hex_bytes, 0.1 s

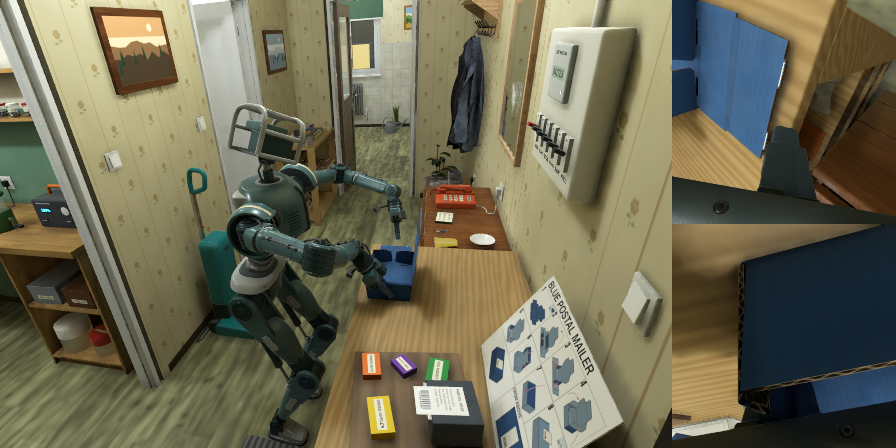R 136 827 1103, 59 80 -12, 22 -1 98, 8. L 221 821 1501, 2 80 -60, 16 59 79, 0. Base. Camera 856, -3 44 90, 100 7 0

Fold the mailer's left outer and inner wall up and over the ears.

8027F77FE7B87FA835FFF82480982C800800800FEF800800800
